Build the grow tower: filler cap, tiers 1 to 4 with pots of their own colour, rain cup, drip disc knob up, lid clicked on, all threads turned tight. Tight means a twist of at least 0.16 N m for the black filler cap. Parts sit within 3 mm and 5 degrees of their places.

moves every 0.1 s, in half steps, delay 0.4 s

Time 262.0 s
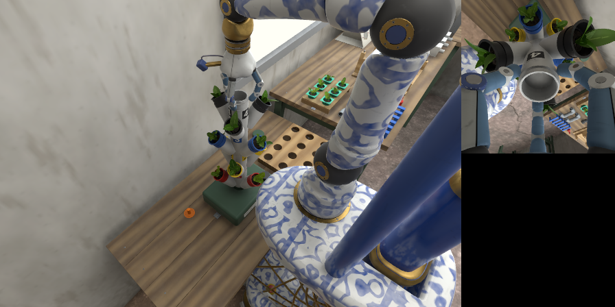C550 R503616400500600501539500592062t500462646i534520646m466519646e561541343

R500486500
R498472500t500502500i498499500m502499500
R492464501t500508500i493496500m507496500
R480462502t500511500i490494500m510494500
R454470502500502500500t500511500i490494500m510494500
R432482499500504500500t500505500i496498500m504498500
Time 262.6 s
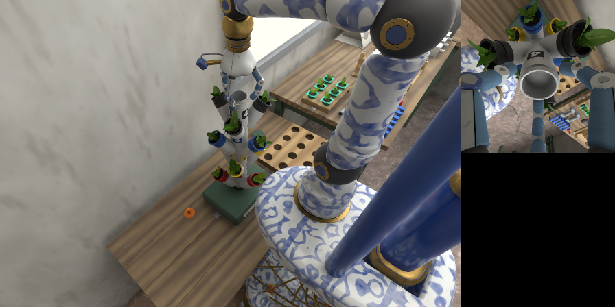C550 R503613400500600501539500592065t500459646i535520646m465520646e561541343

R436492500498504500500t500504499i494497498m506497498
R452498501t500501500i498499500m501499500
R474500499500502502500t500504501i497498501m503498501
R492500499t500503501i498499501m502499501
Rt500503499i495497499m505497499
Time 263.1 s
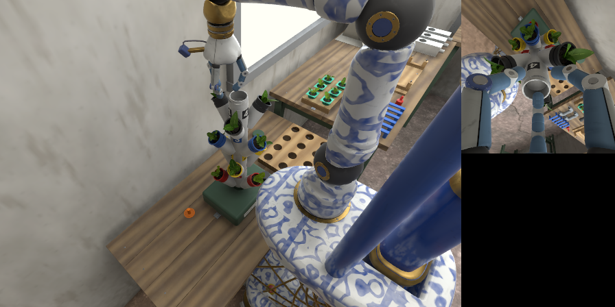C550 R492607400500600500540500592041t500472646i525514646m475515646e557541348

Rt500510496i487493494m513493494
Rt500501500i500500501m501500500
Rt500498502i504502502m497502502
Rt500495502 B499502500
B498509500
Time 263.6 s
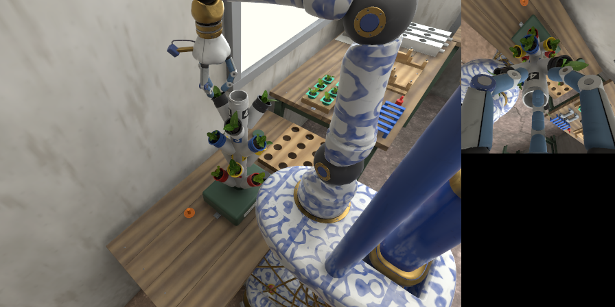C550 R487607400500600500541500591030t500476646i519511646m480512646e554542353

B496519500
B493528500
B491533500
B491536499
B492534499
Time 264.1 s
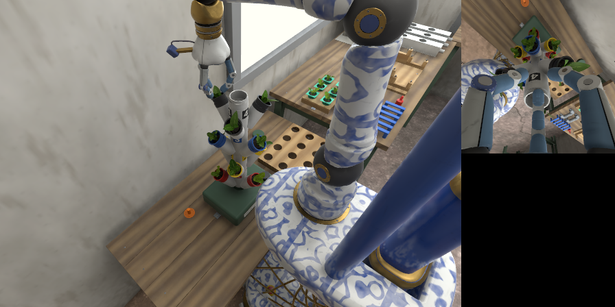C550 R486607397499600500541500591032t500476647i521512647m480512647e552542349

B493530500
B494523500
B497514500
hold
hold
